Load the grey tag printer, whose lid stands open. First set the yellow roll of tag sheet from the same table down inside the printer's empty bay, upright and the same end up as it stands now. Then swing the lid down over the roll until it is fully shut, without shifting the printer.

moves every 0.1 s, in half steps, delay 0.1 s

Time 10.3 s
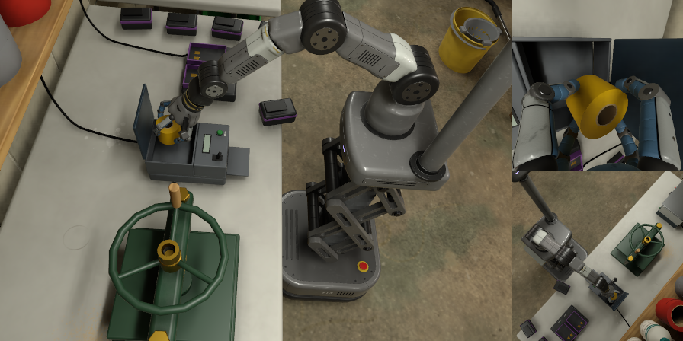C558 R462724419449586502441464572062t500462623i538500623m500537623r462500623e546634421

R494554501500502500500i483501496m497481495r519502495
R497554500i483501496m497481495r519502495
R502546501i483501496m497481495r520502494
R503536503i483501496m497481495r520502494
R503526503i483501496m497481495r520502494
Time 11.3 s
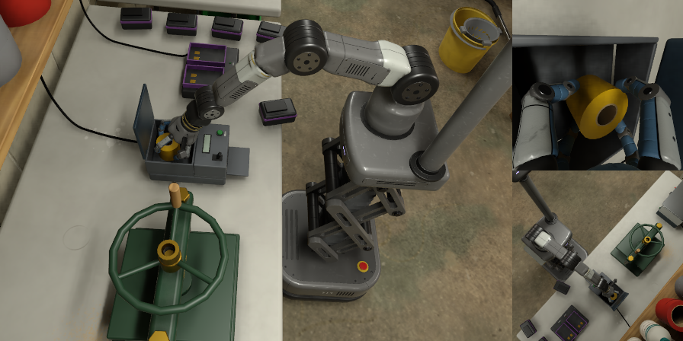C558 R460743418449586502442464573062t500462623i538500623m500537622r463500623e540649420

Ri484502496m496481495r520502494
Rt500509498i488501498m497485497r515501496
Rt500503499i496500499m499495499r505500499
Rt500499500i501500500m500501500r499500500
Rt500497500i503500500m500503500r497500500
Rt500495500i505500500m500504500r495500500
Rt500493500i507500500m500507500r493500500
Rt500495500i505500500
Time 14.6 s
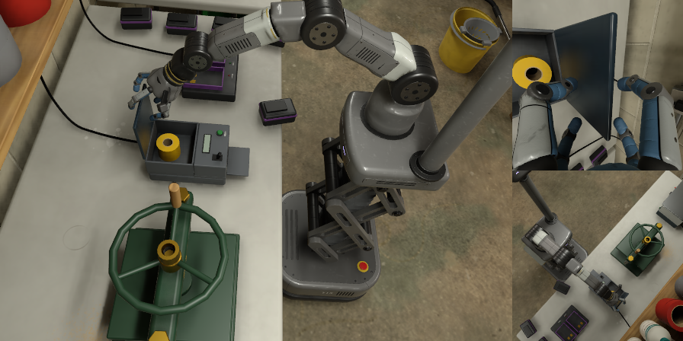C558 R448705423438579500447458574068t500459623i541500623m500541623r459500623e547633423

R550508500500498500500t500504500i494500500m500494500r506500500
R560508500t500504500i496500500m500496500r504500500
R564514501t500505500i496500500m500495500r505500500
R562524500501498498500t500505500i496500500m500496500r504500500
R557534498t500502500i498500500
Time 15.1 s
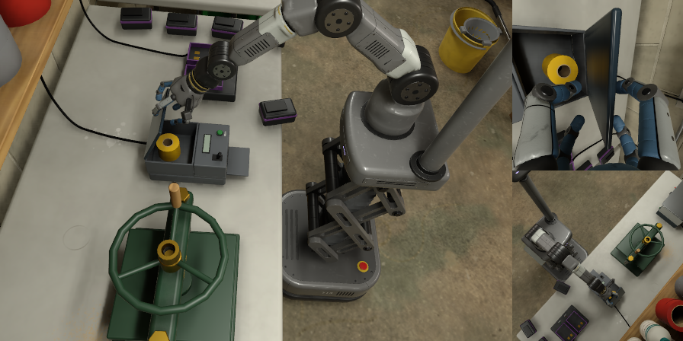C558 R463710423438579500446458573056t500465623i535500623m500534623r466500623e552625423

R551540498500498500500t500506498i491500498m500491498r509500498
R543542499t500503500i497500500m500497500r503500500
R534542500500498500500t500507499i491500498m500491498r509500498
R527542502t500510497i487500496m500487496r514500496
R522538502t500497501i503500501m500504501r496500501
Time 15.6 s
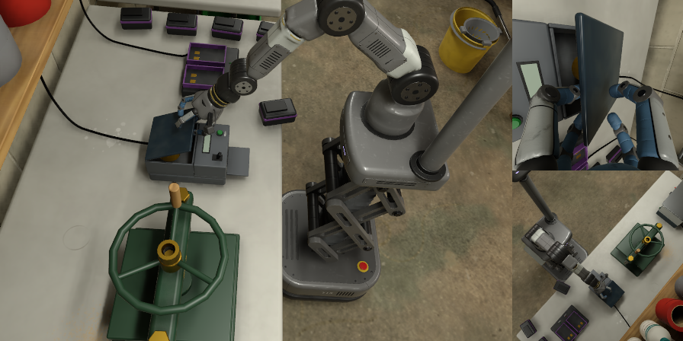C558 R474722422438579499445457572040t500472622i527500622m500526622r474500622e553624423

R517534501503498500500
R514522499t500493502
R508506499
hold
hold
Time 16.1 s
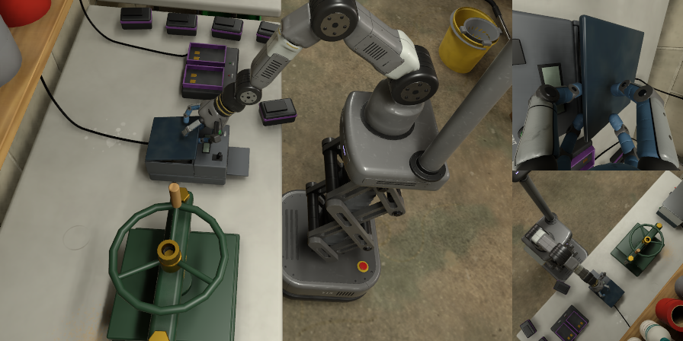C558 R477728422438579500444456570049t500468623i531500623m500531623r469500623e551627423

R510500501
R518502500500498500500
R526500501
R526496501
R514484502
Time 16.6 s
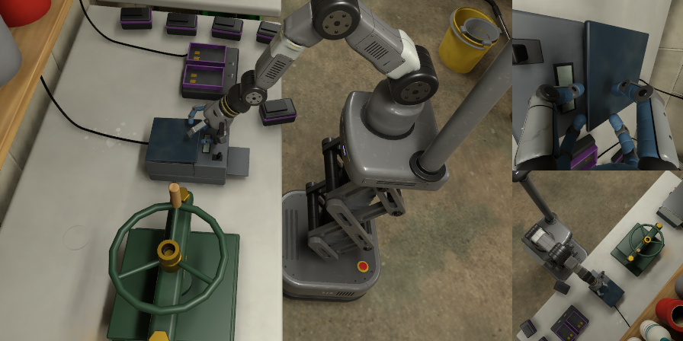C558 R481729422439579499443456570050t500468623i531500623m500531623r468500623e551626423

R502474501
R482478503
R466488503
R471504504
R483514502
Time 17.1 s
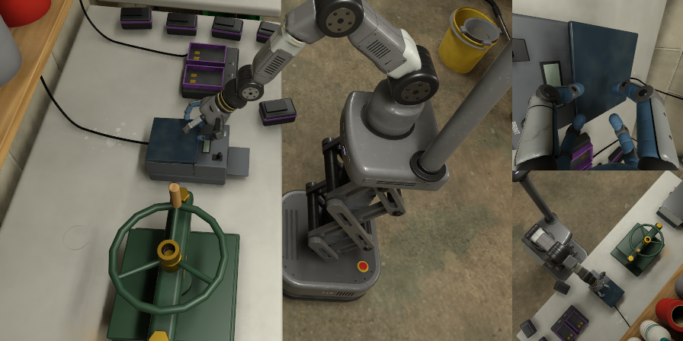C558 R477725422439579499443456570050t500468623i531500623m500531623r468500623e552624423

R496518502
R502518501
R503522503t500498501
R502522501t500497501
Rt500495502
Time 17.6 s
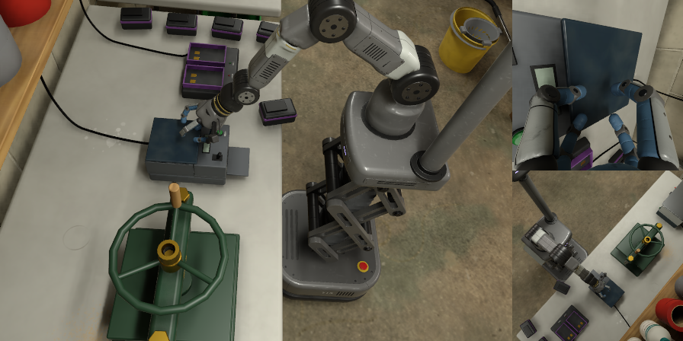C558 R476729422438578499443456570046t500472622i531500623m500531623r471500622e550628423

R500516503t500493502r496500501
Rt500492503r495500502
Rt500491503r494500502
R502514504t500490503
R502498504t500489503r493500502
R502478504t500483503i506500500m500506500r486500502
R509446502t500469500i518500500m500518500r473500500
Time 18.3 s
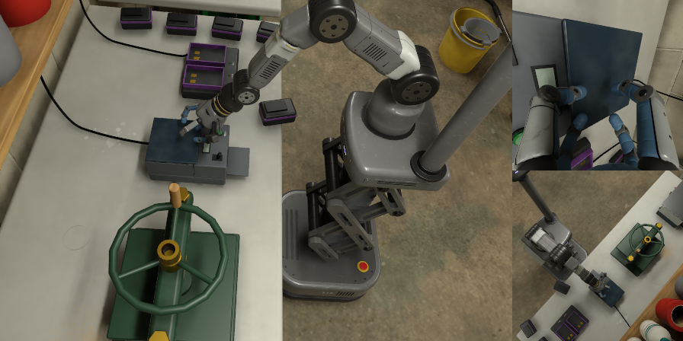C558 R476728422439579499443457570047t500471622i531500623m500531623r470500623e550628423

R520418501t500467497i529500500m500528500r471500499
R536408501500500503500t500470498i536500500m500536500r468500499
R546412502499500504500t500486500r479500499
R543426502t500496501
R536440501500500503500t500499500m500504499
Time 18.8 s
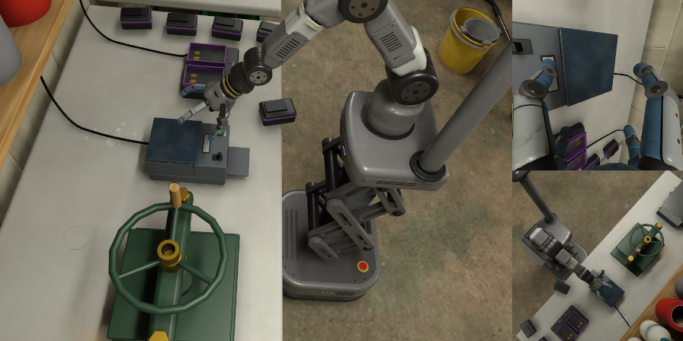C558 R482709422437578499444456570126t500428623i569500624m500569624r430500624e563613423

R526458501500500503500
R517472501t500499500
R509486502
hold
hold
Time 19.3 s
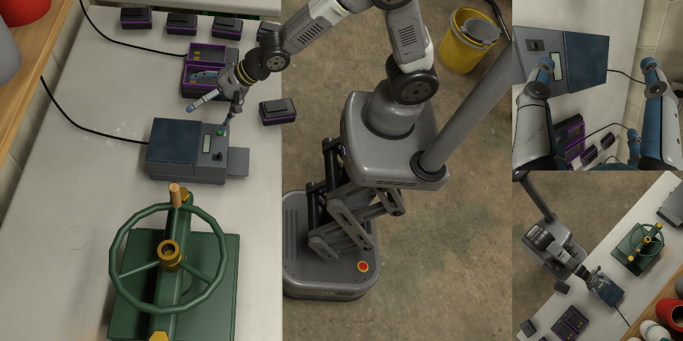C558 R488699422436577499445455570126t500427623i573500623m500573623r427500623e573607423

hold
hold
hold
hold
hold
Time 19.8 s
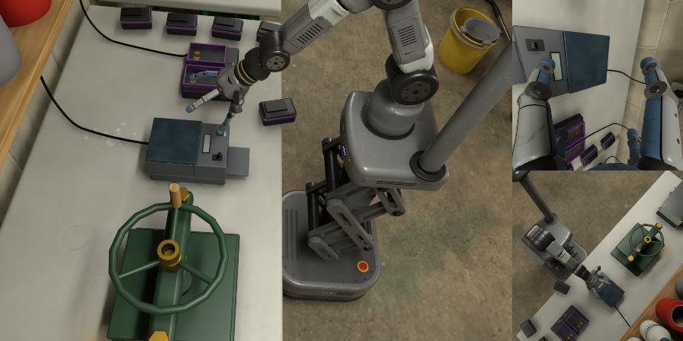C558 R488699422436577499445455570126t500427623i573500623m500573623r427500623e573607423

hold
hold
hold
hold
hold
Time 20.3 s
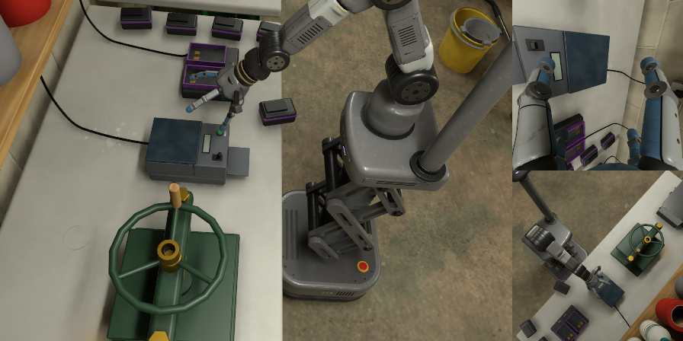C558 R488699422436577499445455570126t500427623i573500623m500573623r427500623e573607423

done
